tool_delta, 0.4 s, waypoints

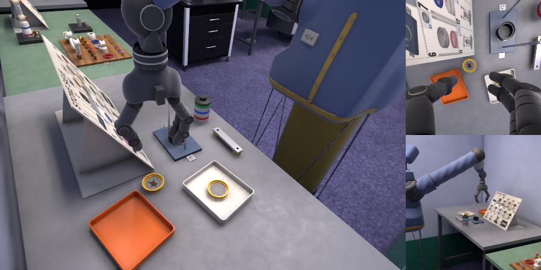R -75 361 402, 1 100 1, 89 -1 45, 66, tips 0 -45 177, 15 43 178, -15 43 178. Base. Camera 1347, 5 65 76, 100 -8 0

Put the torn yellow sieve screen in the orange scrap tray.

R506481625501500515501t500500500i500500500m500500500 B500500500
